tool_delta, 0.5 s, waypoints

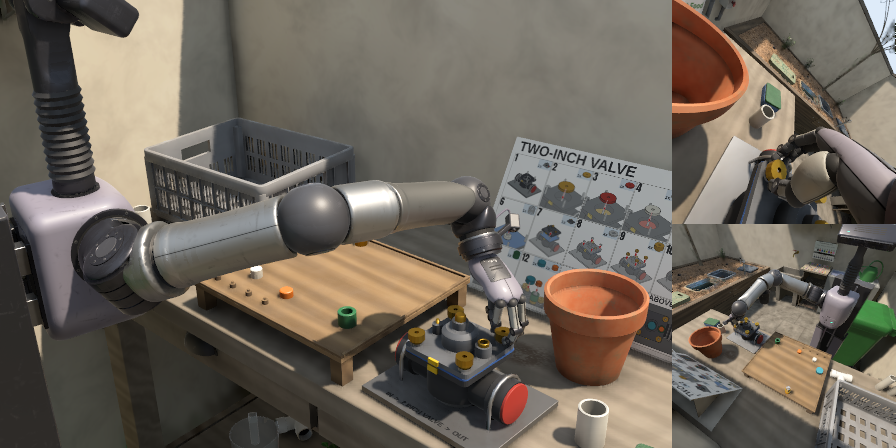R 222 645 994, 0 100 0, 38 0 -93, 16, tips 7 25 103, 22 52 105, 6 55 105, -8 36 47. Base. Camera 768, -2 42 91, 100 4 0

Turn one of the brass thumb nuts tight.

R499501499500500505485t515532484i496486494m499482492r499501500 B500500500
